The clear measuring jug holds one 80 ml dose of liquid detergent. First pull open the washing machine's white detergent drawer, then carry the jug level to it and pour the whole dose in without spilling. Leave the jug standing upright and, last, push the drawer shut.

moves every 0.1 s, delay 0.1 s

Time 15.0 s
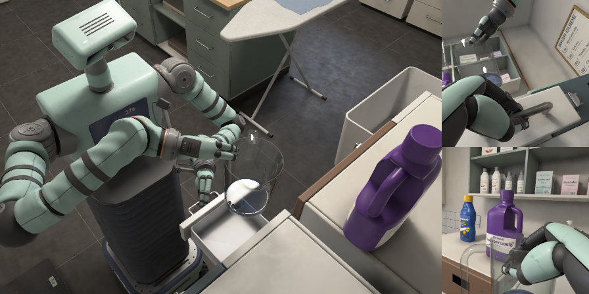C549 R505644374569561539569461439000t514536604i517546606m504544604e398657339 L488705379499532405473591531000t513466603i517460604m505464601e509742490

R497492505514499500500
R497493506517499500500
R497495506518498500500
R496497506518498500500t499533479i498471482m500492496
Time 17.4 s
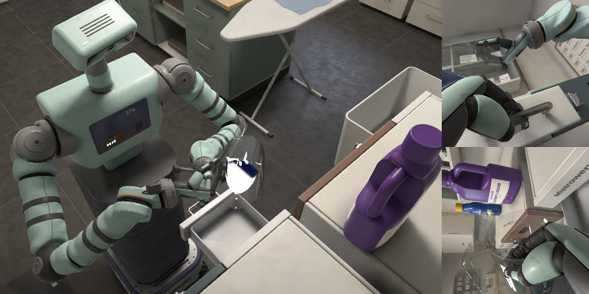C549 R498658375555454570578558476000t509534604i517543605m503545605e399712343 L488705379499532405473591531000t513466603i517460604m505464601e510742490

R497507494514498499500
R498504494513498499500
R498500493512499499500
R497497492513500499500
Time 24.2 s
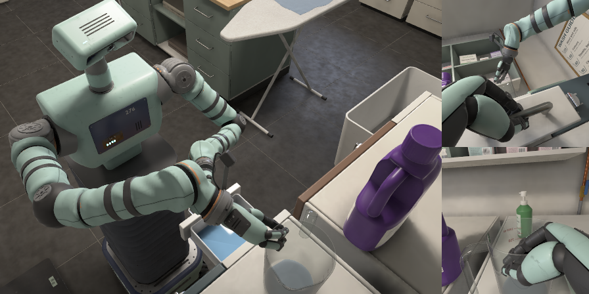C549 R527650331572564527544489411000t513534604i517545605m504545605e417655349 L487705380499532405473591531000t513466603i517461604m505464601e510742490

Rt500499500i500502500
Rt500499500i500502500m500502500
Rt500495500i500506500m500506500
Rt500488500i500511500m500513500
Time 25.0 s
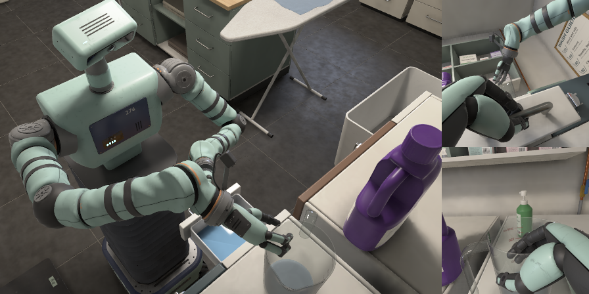C549 R527650331572564528544489411027t513521604i518558605m504563604e417656349 L487705380499532405473591531000t513466603i517461604m505464601e510742490

R498497502t500497500i500503500m500498501 L501496502
R497493502 L506496496501500501500
R496487502 L512496488503500502500
R494479500 L518496481504500503500i498520488
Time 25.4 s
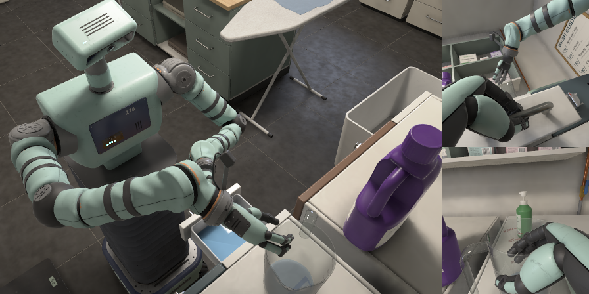C549 R526649331572564528544489411030t513518604i518561605m504561605e417654349 L489705378499533405472591532000t513466603i517461603m505464601e511740488

R493472498 L522496476504500503500
R492468499 L523496475504500503500e518481480
R490467502t500497500i500502500m500502500 L523495475505500503500i498520487
R489466510t500492500i500508500m500508500 L523495475505500503500
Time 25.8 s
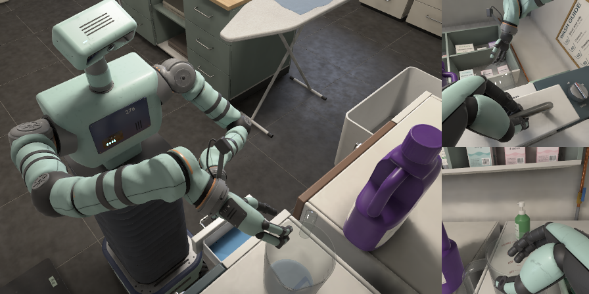C549 R524639330572564528544489411031t513518604i518561605m504561605e417649352 L497705369497537407469588536000t513466603i517461604m505464601e516736482

R487465517t500486500i500513500m500513500 L522495475504500503500
R486465521t500483500i500517500m500516500 L522495476504500503500
R486467523t500483500i500516500m500517500 L521495477504500503500
R489475519 L518495480504500503500
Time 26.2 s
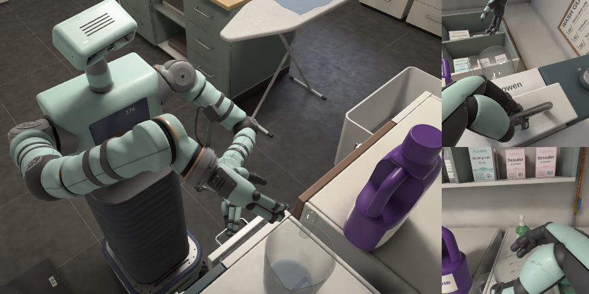C549 R519622337572564528544489411062t513502605i518578606m504577606e415638357 L508705356495542410464584541000t513466603i517461604m505464601e521728472

R493484512 L514495484503500502500e510482486
R496491506 L511495488
L508495491
R497498502 L508495491
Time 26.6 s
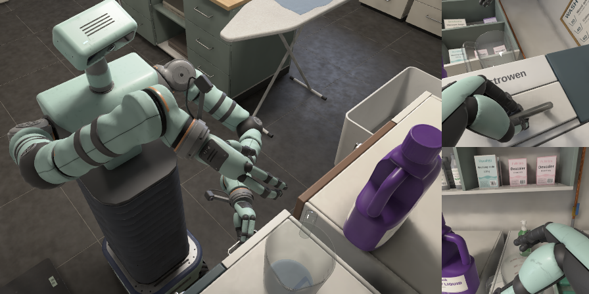C549 R517617341572564527544489411079t513494604i518585606m504585606e415636359 L514705350494544411462582543000t513467603i517462603m505465601e523725468

L509495490
L508495491t506464479i498517489
hold
Lt506464479
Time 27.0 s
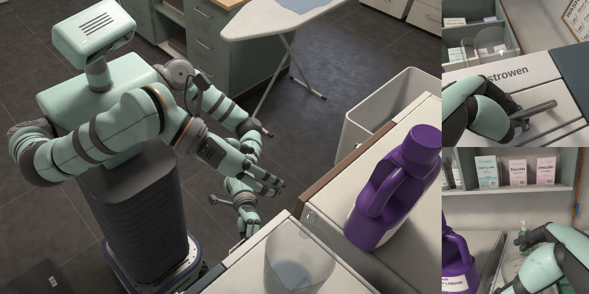C549 R517617341572564527544489411079t513494604i518585606m504586606e415636359 L515706347494544410462582543000t512468603i517464602m505466600e522725467

hold
hold
hold
R500500499
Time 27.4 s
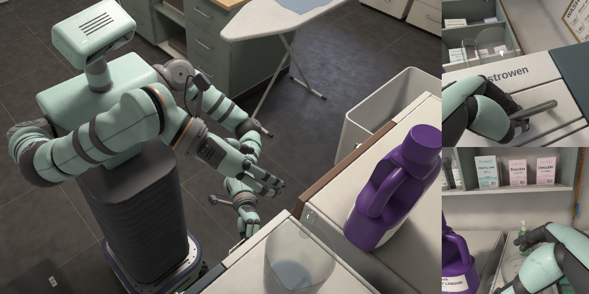C549 R517617341572564527544489411079t513494604i518585606m504586606e415636359 L515706347494543410462583542000t512468603i517464602m504466600e522725466

R500500498
R500500498
hold
hold
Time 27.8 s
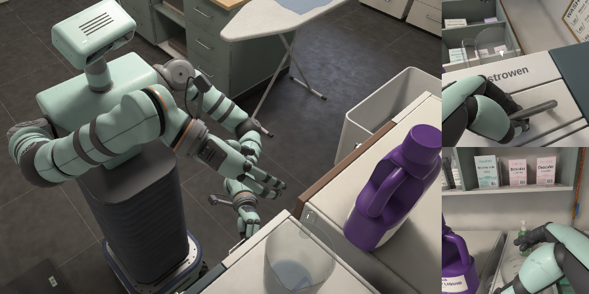C549 R517617341572564527544489411079t513494604i518585606m504586606e415636359 L515706347494543410462583542000t512468603i517464602m504466600e522725466

Lt506465480
Lt505471485i499510493m500497500
Lt502490496i500494500m499487504
Lt501508501i501480503m499477506
Lt500512501i501483502m501476506
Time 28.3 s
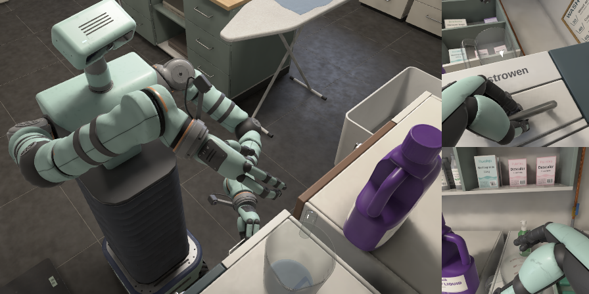C549 R517617341572564527544489411079t513494604i518585606m504586606e415636359 L515705347494543410463583542000t512471603i517457603m504466597e522725466

Lt500512501i500484502m499475507
Lt501507500i500490501m499472508
Li500490502m499471509
Lt501500501i500490502m498469509
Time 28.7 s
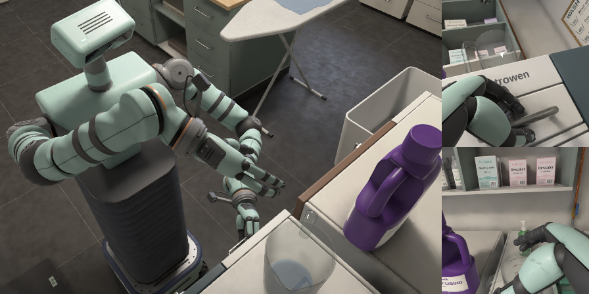C549 R516617341572564527544489411079t513494604i518585606m504586606e415636359 L515704348494544410462582543017t513483604i518446604m504460597e523724466

Lt500498501i500490502m497466509
Lt500497500m497462507
L506501496t500503500i500484501m496453506
L505500499t500510500i500477500m496448503
